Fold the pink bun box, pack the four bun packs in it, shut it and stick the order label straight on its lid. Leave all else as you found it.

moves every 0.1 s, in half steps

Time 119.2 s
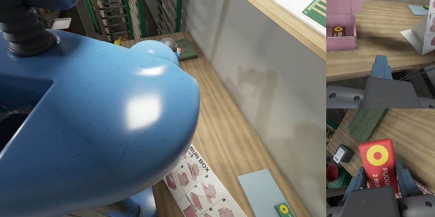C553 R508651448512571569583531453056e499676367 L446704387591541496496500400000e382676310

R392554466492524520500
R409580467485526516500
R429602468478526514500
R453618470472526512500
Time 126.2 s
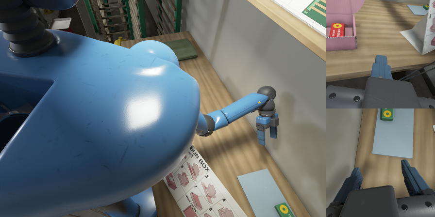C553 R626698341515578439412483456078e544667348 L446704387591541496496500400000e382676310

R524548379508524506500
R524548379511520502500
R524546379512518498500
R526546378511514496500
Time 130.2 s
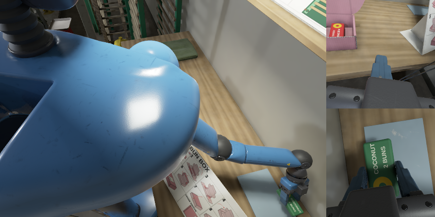C553 R639720283511587451404498473056e553662323 L446704387591541496496500400000e382676310

R475444619491500512500
R475444619494498506500
R476446621494494502500
R478450623496492499500
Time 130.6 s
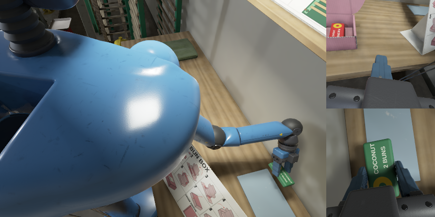C553 R634707309506584446404489472056e550665335 L446704387591541496496500400000e382676310

R479452626496488495500
R481452626497484492500
R481452626499480490500
R481450624500478487500
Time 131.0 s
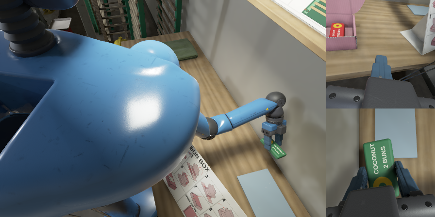C553 R629695340518582446408494460056e545667347 L446704387591541496496500400000e382676310

R478446623500476487500
R476444621502474487500
R470444619501474485500
R465444617501474485500
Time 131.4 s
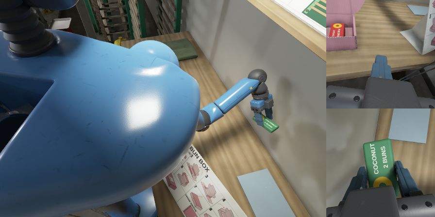C553 R623683367537579452418504443056e539667357 L446704387591541496496500400000e382676310

R458442615501472485500
R451442613501472485500
R441446608501472485500
R435448604503472484500
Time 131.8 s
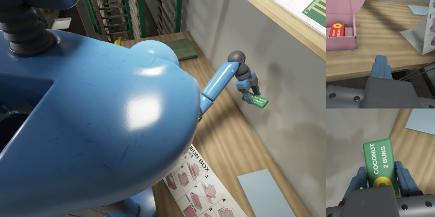C553 R614672390553575461431512429056e531668366 L446704387591541496496500400000e382676310

R425452599503472484500
R417454594503472486500
R408458588506472487500
R401462580506472487500
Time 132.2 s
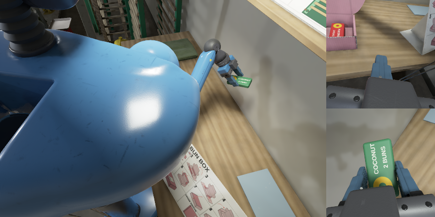C553 R594660414570568479452523415056e520669372 L446704387591541496496500400000e382676310

R393466570507470489500
R387470564507470489500
R381474553507472491500
R378476546508470493500
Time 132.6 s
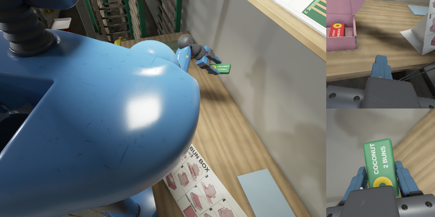C553 R572654427578563497472529409056e506672374 L446704387591541496496500400000e382676310

R375480536508470493500
R372484529509470495500
R369490519509470497500
R367496514509470497500
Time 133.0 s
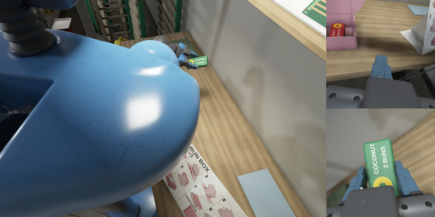C553 R539650435578558522498537407056e493675369 L446704387591541496496500400000e382676310

R367504507508470499500
R368514505505470502500
R371530508501472504500
R376546515498476505500
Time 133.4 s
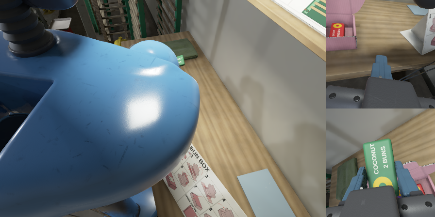C553 R510653437571557542519542411056e483678361 L446704387591541496496500400000e382676310

R389570523491482505500
R405590532486490507500
R431606538482494509500
R453616540477496508500
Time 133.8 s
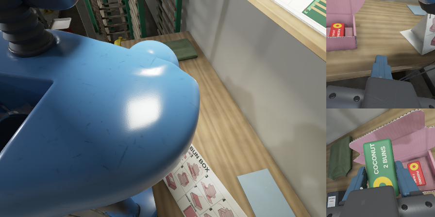C553 R489671443564564542526534409056e479679359 L446704387591541496496500400000e382676310

R476626539474498511500
R496630536473498514500
R513632529473496518500
R523628524475496524500
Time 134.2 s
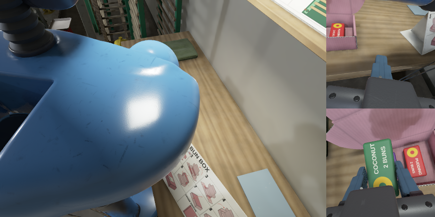C553 R486699451557577529525517405056e480677363 L446704387591541496496500400000e382676310

R528608518481496524500
R526584512487494522500
R515546505492496513500
R506514500
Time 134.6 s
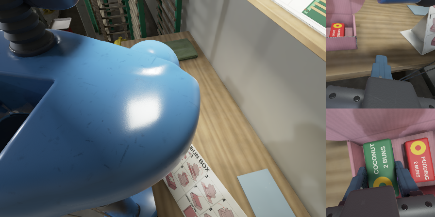C553 R491717454545587522527511404056e484677364 L446704387591541496496500400000e382676310

hold
hold
hold
hold
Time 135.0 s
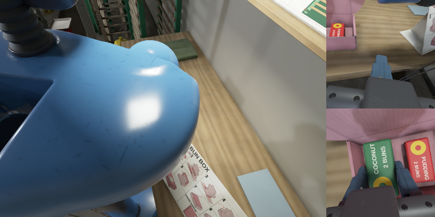C553 R491718454544587522527510404056e484677364 L446704387591540496496500400000e382676310

R499500498
R499500498
R499500498
hold
hold
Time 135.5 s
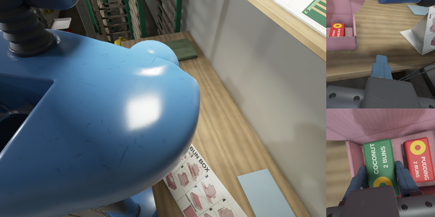C553 R491718454544587522527510404056e484677364 L446704387591541496496500400000e382676310

R502530499496498499500
R506558498490498497500
R506564500488498496500
R504554501488498496500 L498498507502500499540
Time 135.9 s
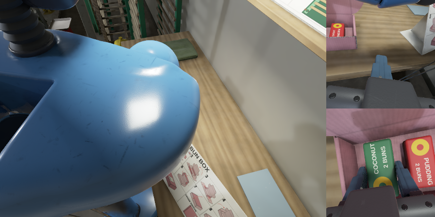C553 R492728454546587517528504404056e484676366 L446704387591541496496500400000e382676310

R502540499491500499500 L495494540509504501500
R500526500498500501516 L493488575516506503500
L491486593517506505500
R498498501 L487488594515506507500
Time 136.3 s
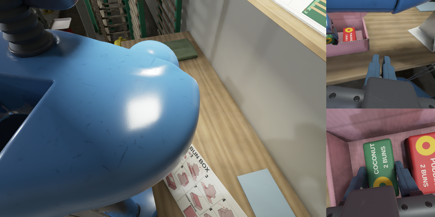C553 R492734454546587514528500404056e484675368 L445702398591542497493508401009e385681323

R497472499504500501500 L485490595517506511500
R497442499510500503500 L484490593515506514500
R497430497512500504500 L484490591515504514500
R495432498512496504468 L484490591514502516500
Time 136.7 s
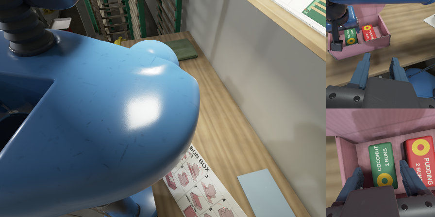C553 R492726454545587518528506404072e484677365 L441700419587550498486519403040e387685344

R486452497503476503500 L484488593515502518500
R475476496497456503500 L485486595515500518500
R470488494494446502500 L485484595518500519500
R470490487496444499500 L486484586518500519500
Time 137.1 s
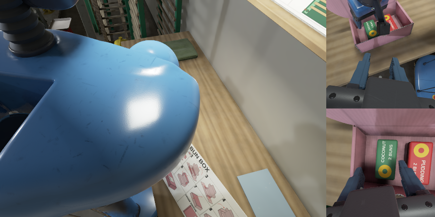C553 R487717453535589531554508416061e486679358 L437697443578562504481530406040e388683364

R470490481497444497500 L491490552510500511500
R470490477496446495500
R470490477498446494500
R470488477500446494500
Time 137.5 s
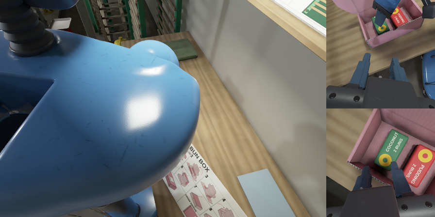C553 R481715449524589540581504442040e487682349 L436696450575565507479533408040e388682370

R471484479502444493500
R474484480504448492500
R485490488503470497500
R494496496502490499500
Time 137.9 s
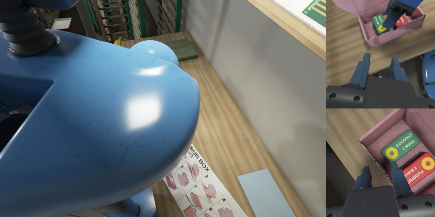C553 R475712444511587548597500477040e489684342 L436696449575565507480533408040e388682370

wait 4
L500498500
hold
L500498500
hold
hold
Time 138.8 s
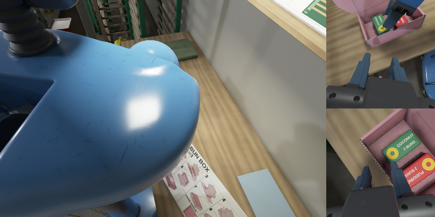C553 R475711444510586549598500479040e489684342 L436695450575565507480533408040e388682370

B500502498
B501506492
B502512483
B503518474
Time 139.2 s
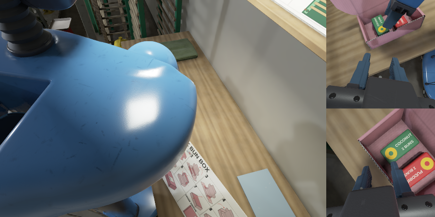C553 R476711444512586549597500476040e487684341 L438695450575566505477533408040e387682372

B504524465
B505530457
B505535450
B506540443
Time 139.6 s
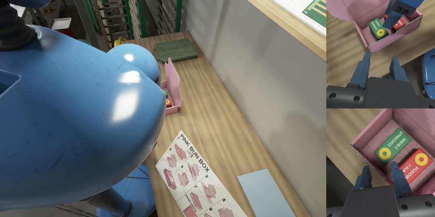C553 R479711442518586547593500464040e478684339 L442695454575565495466533412040e382682382

B508544437
B509547432
B510550427
B511552424
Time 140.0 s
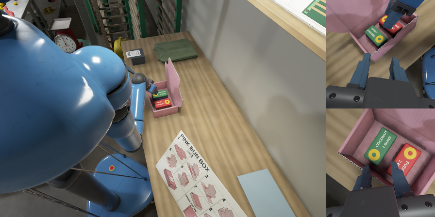C553 R484711439527586542584500445040e461684338 L451695458573565480448533421040e377682401

B511554422
R501500501 B511555420
B511554420
B510553422
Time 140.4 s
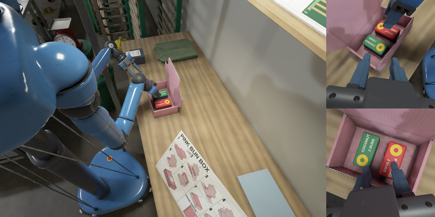C553 R490711434537586534568500427040e443684342 L462695461566565462430533436040e377682423

B510553424
B510551427
B509547430
B508544436
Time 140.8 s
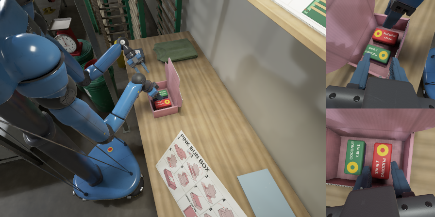C553 R494711429544586525549500413040e427684349 L472695461555565448418533454040e381682443

B507540442
B506536448
B505530456
B504525464
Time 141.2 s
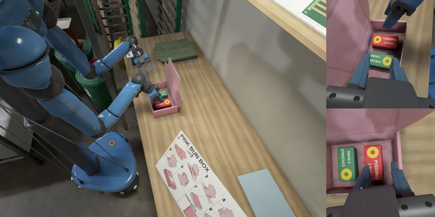C553 R496711424547586517535500406040e417684357 L480696460546565440411533468040e387682457

B503519472
B502514480
B501507490
hold
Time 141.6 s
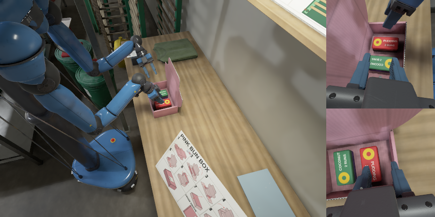C553 R496711423548587514528500404040e414684360 L483696459542565437409533473040e390682462

hold
R515504472481484503500 L504544529514492514500
R528508450463466506500 L506588564526486526500
R538504441458460510500 L508590590532484529500
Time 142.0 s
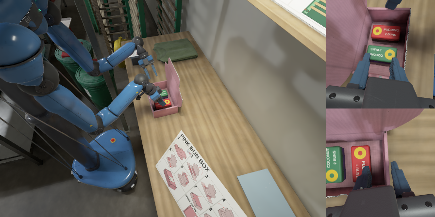C553 R499712416545589508541488409040e416683361 L483705465538575446408527472040e391682463

R544498440460458512500 L505574606534484530500
R553486435463456514500 L504554614530486529500
R560472430467454517500 L508532617524488526500
R570458430477452519500 L519502610510494524500
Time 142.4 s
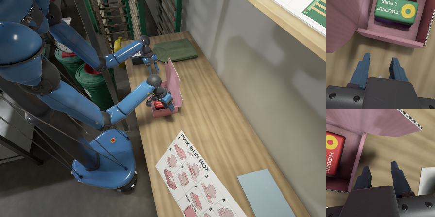C553 R509710404536593497566473431040e427681365 L484717486526590465407515467040e401678470

R577448433489450518500 L534474594493498519500
R580440444503448519500 L549446548472504510500
R578440456514448516500 L558426503456508499500
R563450472524450512500 L555412474449510492500
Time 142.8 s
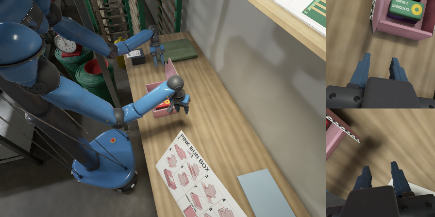C553 R528697390520598508593483467040e447673364 L495708501516585449405499468040e419663486

R542464488533452511500 L544414463451510490500
R521480507537456510500 L524444474471506491500
R504492523541458511500 L506480491490502496500
R490504535544460513500
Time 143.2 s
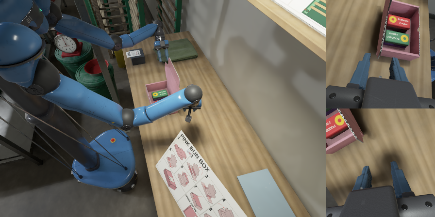C553 R534692391504592539600496499040e458667358 L501696495517570430404497473040e425656491

R479512541546464513500
R468516548546468513500
R463518545544474513500
R475510528529484509500
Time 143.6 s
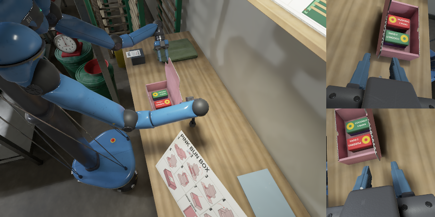C553 R528695401482573566597502524040e460665355 L501696496517570430404497473040e425656491

R491502509
hold
hold
R492522523500500500472 L506522477500500498472
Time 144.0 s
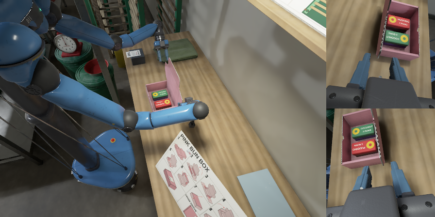C553 R527696402479569569596502527040e460665355 L501696495517570430404497473040e425656491

R487544543 L511544455
R485544542 L511544457
R491530531 L507532469
R493516517 L503516482500498500469
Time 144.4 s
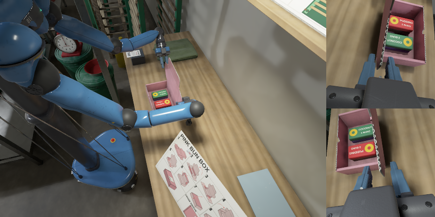C553 R525704409479569569596503527038e458667358 L503704488517570430404498474023e425659486

R497504504500500498469
R498500500
R498498500500500500500
hold
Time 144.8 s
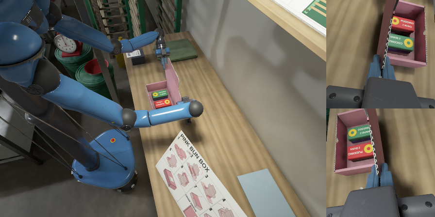C553 R524705411479569569596502527006e457667358 L503705486518569430404498473006e424659486

R498500500500502500500 L498500500500498500500
R494500499500516500500 L492500497502486498500
R486500498500532498500 L487500494502468498500
R476500498501548496500 L480500489502450498500
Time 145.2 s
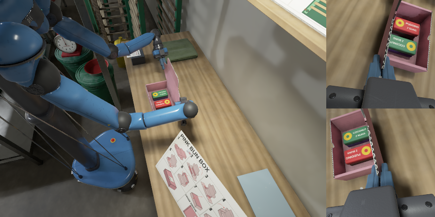C553 R523705410492569572599501510006e451671357 L502705486530570435410499456006e418665483

R470500499501562496500 L474500484501438496500
R467500505501570496500 L473500478501432494500
R466500509503572496500 L476500474501428494500
R468502513503572496500 L480502473499428494500
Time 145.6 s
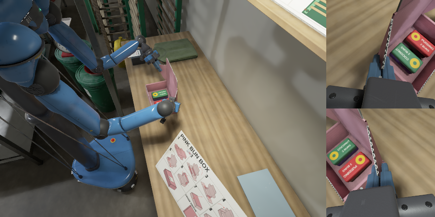C553 R516705411531569566591499458006e425682355 L496705482561569461445502417006e395680468

R471502516503572496500 L484502471499430494500
R477502519505570497500 L489502470499432496500
R479502519505566495500 L493502470497434495500
R482502522505564495500 L496502473497436493500
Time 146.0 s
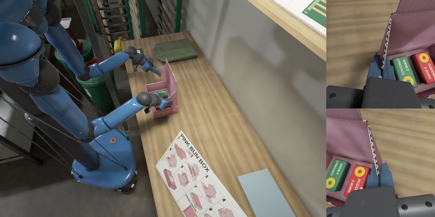C553 R511706414559566545562498422006e407685352 L493706477574567493488502401006e377685455

R486502522507564497500 L498502473497438493500
R490502523507556497500 L502502476497444493500
R493500519505544497500 L503502480497456493500
R492504511506528491500 L498504486500474488500
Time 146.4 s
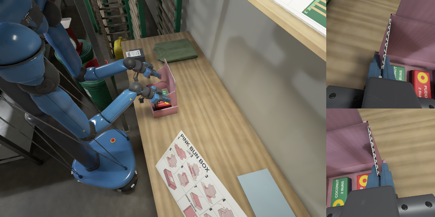C553 R508706418576562518522501403006e407685353 L493706471574562525532500405006e372685453

R488508502507512479500 L489510492505490479500
R483516495509502471500 L481516493509498471500
R479518493509500467500 L479520495509500467500
R481520495509500467500 L481522495509500467500
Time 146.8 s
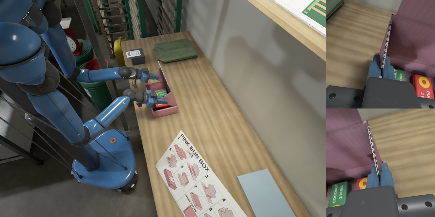C553 R504709417589542519520503402006e401685347 L490709470586542530534498406006e361684453

R484522497507500467500 L483522495509500469500
R486520498506500473500 L485522496508500473500
R488520498505498479500 L489520494508500477500
R492516499505500481500 L493518495505500481500
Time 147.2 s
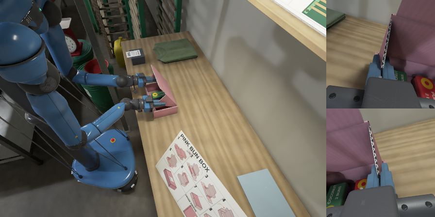C553 R501713417595522521521503402006e398684342 L487713469592522532534497406006e355683453

R494516497505500483500 L492518497505502483500
R494514497504500485500 L494518499504500485500
R496512499504500488510 L496514497504500488500
R498506502503500494508 L499508496503502494500
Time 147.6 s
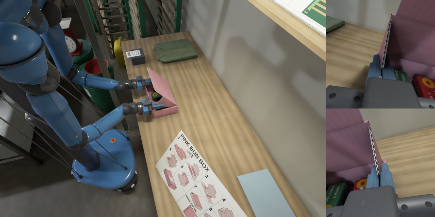C553 R500716416597511522522504403006e398684342 L485716469594510532533496406006e355683454

hold
hold
hold
hold
hold
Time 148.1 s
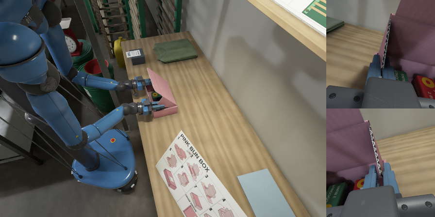C553 R500716416597511522522505403015e398684342 L485716469594510532532496405006e355683454

hold
R486498496500500500505
R457494489
R440484480498502498540
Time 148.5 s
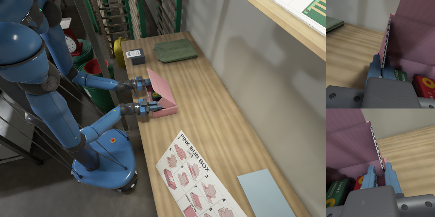C553 R494715415597511522522505402026e396684339 L485716469594510532532496405006e355683454

R444468471492508497540 L500502500
R464446458485516496540
R489418440477526494539
R501400427469532501500
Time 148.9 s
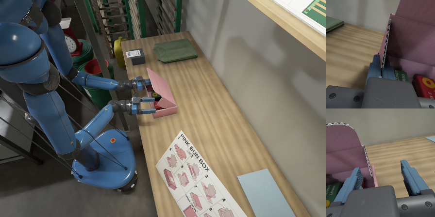C553 R487701404599510506507490401084e394682330 L485716469594510532532496405006e355683454

R500400425465534517500
R494416436466526533500
R488440464472512548500
R482464497479494557500
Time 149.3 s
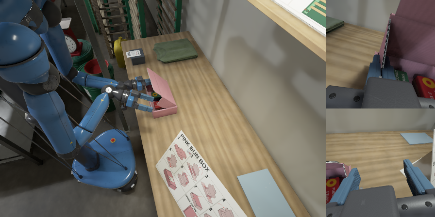C553 R485686393594532488499470405087e393682331 L485716469594510532532496405006e355683454

R477480531485474558500
R475486557490460553500
R476488573495450544500
R477488581498444536500
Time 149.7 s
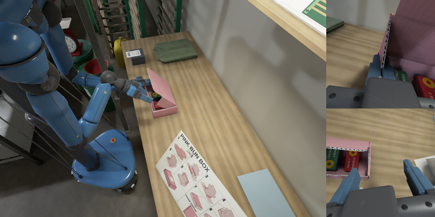C553 R479682406572568512544469415087e398684342 L485716469594510532532496405006e355683454

R481486584501440531500
R484484587502436527500
R487484585505434521500
R493484582507434517500
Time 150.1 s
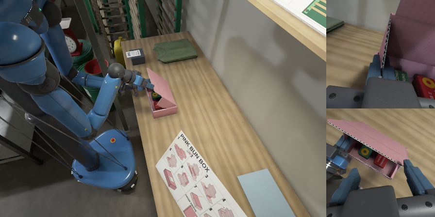C553 R475679425544579543583482447087e407685354 L485716469594510532532496405006e355683454

R502486577510434516500
R513488571514434516500
R527490559517436519500
R544496541523440524500
